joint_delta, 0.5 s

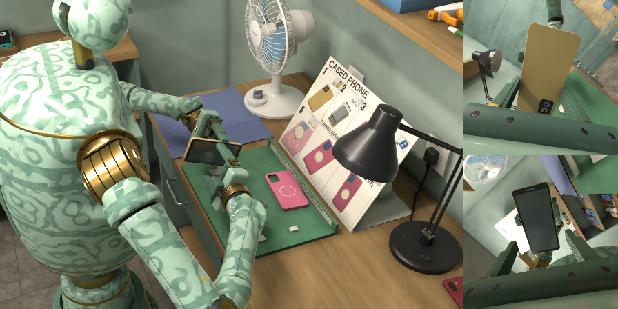R joints 31 53 -56 124 147 -36 33, 328 -30 168, 0 100 0, -39 0 -92, 84. L joints 24 44 -44 117 140 -47 43, 357 28 155, 1 -100 0, -39 -1 -92, 69. Torso joints 342. Base. Camera -46 -1093 1045, 29 74 -60, 93 -36 0

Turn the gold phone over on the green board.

R251562826462634236538500 L710527344507296482737490
